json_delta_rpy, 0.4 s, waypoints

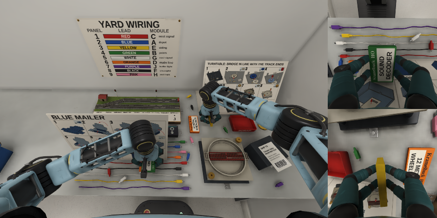R 544 -237 856, 0 -24 -97, 0 97 -24, 8, tips 19 -15 129, 19 9 127, -19 11 128, -19 -12 128. L 309 65 914, 0 0 -100, 0 100 0, 49, tips 19 32 131, 19 -33 131, -19 -33 131, -19 32 131. Base. Head 1 53. Camera 128 1 1503, 60 1 -80, 2 -100 0

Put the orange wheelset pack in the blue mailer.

{"right": {"position": {"x": 1.4, "y": -33.9, "z": -25.6}, "rotation": {"roll": -11.4, "pitch": 0.1, "yaw": 0.1}, "grip": 0.00, "thumb": {"thumb_x": 0.0, "thumb_y": 4.8, "thumb_z": -2.0}, "index": {"index_x": 0.0, "index_y": -7.9, "index_z": -3.1}, "middle": {"middle_x": 0.0, "middle_y": -9.6, "middle_z": -4.0}, "ring": {"ring_x": 0.0, "ring_y": 10.8, "ring_z": -4.5}}, "left": {"position": {"x": 0.0, "y": 0.1, "z": 0.1}, "grip": 0.31, "thumb": {"thumb_x": 0.0, "thumb_y": -10.5, "thumb_z": -1.8}, "index": {"index_x": 0.0, "index_y": 16.1, "index_z": -3.0}, "middle": {"middle_x": 0.0, "middle_y": 16.9, "middle_z": -3.1}, "ring": {"ring_x": 0.0, "ring_y": -16.8, "ring_z": -3.9}}, "base": {"forward": -0.1, "left": 0.0, "turn_left": 0.0}}
